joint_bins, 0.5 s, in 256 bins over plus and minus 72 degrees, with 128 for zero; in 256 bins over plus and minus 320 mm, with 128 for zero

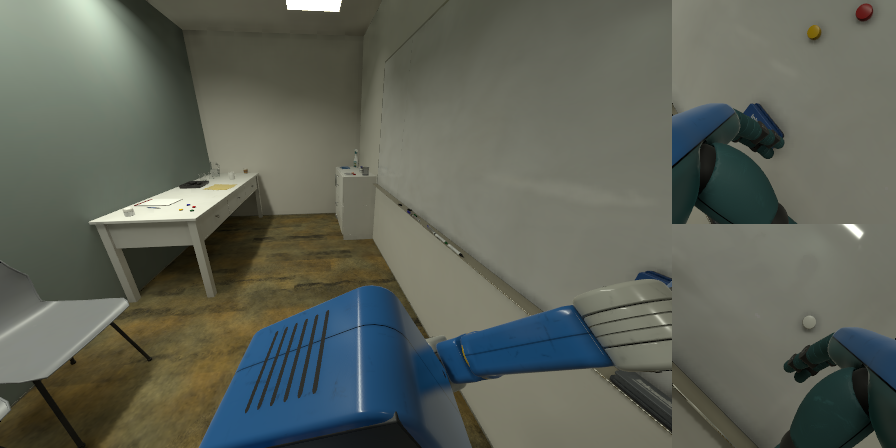R joints 12 23 5 135 25 -72 8, 562 -223 946, 57 12 -82, 80 17 58, 96, tips 15 -12 123, 21 106 124, 4 106 125. L joints 34 36 -1 137 9 -95 120, 583 235 1128, 86 -46 -20, -45 -89 9, 96, tips 15 12 123, 21 -106 124, 4 -106 125. Torso joints 506. Base. Head 86 22. Camera 60 90 1334, 7 93 -37, 100 -7 0

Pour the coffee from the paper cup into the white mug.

128 128 128 128 129 128 128 255 128 128 128 128 128 128 128 128 128 128 128 128 128 128 128 128 255 128 128 128 128 128 128 128 128 128 128 132 159 157 128 128
